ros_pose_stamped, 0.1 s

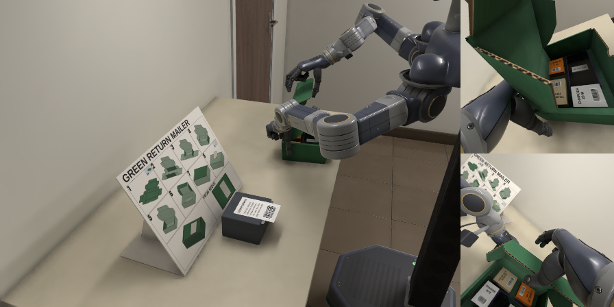R 460 42 240, 17 23 -96, 88 41 26, 75, tips 15 2 124, 24 92 125, 6 92 125, -10 40 66, -22 39 59. L 488 122 56, -5 -16 -99, -65 75 -9, 94, tips 15 8 124, 23 -100 126, 6 -102 126, -10 -40 66, -22 -39 60. Base. Camera 102 1275 742, 40 -76 -51, -89 -46 -2
right_pose: {position: {x: 0.4602, y: 0.0420, z: 0.2397}, orientation: {x: 0.526, y: 0.838, z: 0.145, w: 0.013}}
right_gripper: {position: 0.0750}
right_thumb: {thumb_x: 0.0149, thumb_y: 0.0018, thumb_z: 0.1242}
right_index: {index_x: 0.0235, index_y: 0.0919, index_z: 0.1251}
right_middle: {middle_x: 0.0060, middle_y: 0.0916, middle_z: 0.1253}
right_ring: {ring_x: -0.0098, ring_y: 0.0401, ring_z: 0.0660}
right_little: {little_x: -0.0216, little_y: 0.0392, little_z: 0.0594}
left_pose: {position: {x: 0.4881, y: 0.1218, z: 0.0559}, orientation: {x: 0.345, y: -0.935, z: 0.067, w: 0.051}}
left_gripper: {position: 0.0944}
left_thumb: {thumb_x: 0.0147, thumb_y: 0.0083, thumb_z: 0.1241}
left_index: {index_x: 0.0233, index_y: -0.1003, index_z: 0.1260}
left_middle: {middle_x: 0.0065, middle_y: -0.1020, middle_z: 0.1256}
left_ring: {ring_x: -0.0100, ring_y: -0.0403, ring_z: 0.0658}
left_little: {little_x: -0.0217, little_y: -0.0385, little_z: 0.0597}
base: {forward: 0.0000, left: 0.0000, turn_left: 0.000}

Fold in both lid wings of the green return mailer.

right_pose: {position: {x: 0.4581, y: 0.0419, z: 0.2276}, orientation: {x: 0.531, y: 0.840, z: 0.110, w: 0.013}}
right_gripper: {position: 0.0749}
right_thumb: {thumb_x: 0.0152, thumb_y: 0.0015, thumb_z: 0.1244}
right_middle: {middle_x: 0.0060, middle_y: 0.0918, middle_z: 0.1253}
right_ring: {ring_x: -0.0099, ring_y: 0.0401, ring_z: 0.0661}
right_little: {little_x: -0.0210, little_y: 0.0392, little_z: 0.0597}
left_pose: {position: {x: 0.4877, y: 0.1217, z: 0.0557}, orientation: {x: 0.344, y: -0.935, z: 0.067, w: 0.051}}
left_gripper: {position: 0.0960}
left_thumb: {thumb_x: 0.0147, thumb_y: 0.0084, thumb_z: 0.1246}
left_index: {index_x: 0.0243, index_y: -0.1051, index_z: 0.1231}
left_middle: {middle_x: 0.0065, middle_y: -0.1021, middle_z: 0.1256}
left_ring: {ring_x: -0.0104, ring_y: -0.0404, ring_z: 0.0650}
left_little: {little_x: -0.0213, little_y: -0.0386, little_z: 0.0590}
base: {forward: 0.0002, left: 0.0001, turn_left: 0.000}
